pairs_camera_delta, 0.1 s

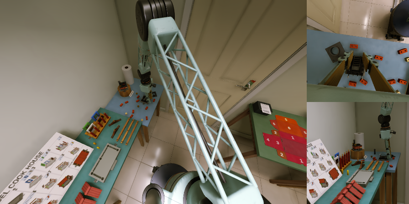R -36 -32 1120, 12 60 79, -35 77 -54, 41. Camera 944, 0 -57 -82

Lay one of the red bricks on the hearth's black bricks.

position x=+8 y=+3 z=-2 rotation rx=+1.5 ry=-2.5 rz=+1.7
